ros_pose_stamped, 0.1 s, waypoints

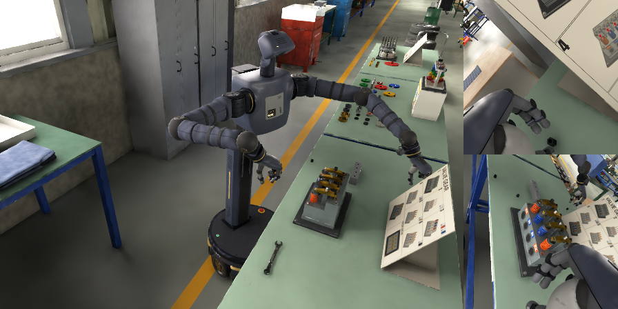R 450 -365 1088, 0 0 -100, 24 97 0, 24, tips 15 27 124, 23 66 126, 7 66 126, -10 40 66, -21 39 59. L 746 320 930, 0 -1 -100, -100 -6 0, 23, tips 15 -28 124, 24 -66 126, 6 -66 125, -10 -40 66, -22 -39 59. Base. Camera 1140 -1125 1823, -65 55 -53, 63 77 3
right_pose: {position: {x: 0.4502, y: -0.3649, z: 1.0881}, orientation: {x: -0.122, y: -0.993, z: 0.001, w: 0.001}}
right_gripper: {position: 0.0236}
right_thumb: {thumb_x: 0.0152, thumb_y: 0.0275, thumb_z: 0.1241}
right_index: {index_x: 0.0233, index_y: 0.0662, index_z: 0.1255}
right_middle: {middle_x: 0.0067, middle_y: 0.0659, middle_z: 0.1256}
right_ring: {ring_x: -0.0102, ring_y: 0.0400, ring_z: 0.0660}
right_little: {little_x: -0.0214, little_y: 0.0388, little_z: 0.0594}
left_pose: {position: {x: 0.7457, y: 0.3201, z: 0.9298}, orientation: {x: 0.726, y: -0.687, z: 0.002, w: 0.004}}
left_gripper: {position: 0.0234}
left_thumb: {thumb_x: 0.0148, thumb_y: -0.0275, thumb_z: 0.1243}
left_index: {index_x: 0.0237, index_y: -0.0658, index_z: 0.1258}
left_middle: {middle_x: 0.0064, middle_y: -0.0660, middle_z: 0.1252}
left_ring: {ring_x: -0.0098, ring_y: -0.0405, ring_z: 0.0661}
left_little: {little_x: -0.0217, little_y: -0.0387, little_z: 0.0594}
base: {forward: 0.0000, left: 0.0000, turn_left: 0.000}

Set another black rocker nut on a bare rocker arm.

right_pose: {position: {x: 0.4503, y: -0.3645, z: 1.0881}, orientation: {x: -0.120, y: -0.993, z: 0.007, w: 0.005}}
right_gripper: {position: 0.0234}
right_thumb: {thumb_x: 0.0151, thumb_y: 0.0278, thumb_z: 0.1243}
right_index: {index_x: 0.0233, index_y: 0.0663, index_z: 0.1256}
right_middle: {middle_x: 0.0066, middle_y: 0.0656, middle_z: 0.1254}
right_ring: {ring_x: -0.0103, ring_y: 0.0400, ring_z: 0.0661}
right_little: {little_x: -0.0214, little_y: 0.0394, little_z: 0.0590}
left_pose: {position: {x: 0.7613, y: 0.3415, z: 0.9031}, orientation: {x: 0.779, y: -0.627, z: -0.002, w: 0.001}}
left_gripper: {position: 0.0243}
left_thumb: {thumb_x: 0.0147, thumb_y: -0.0277, thumb_z: 0.1243}
left_index: {index_x: 0.0241, index_y: -0.0674, index_z: 0.1267}
left_ring: {ring_x: -0.0098, ring_y: -0.0405, ring_z: 0.0657}
left_little: {little_x: -0.0215, little_y: -0.0388, little_z: 0.0594}
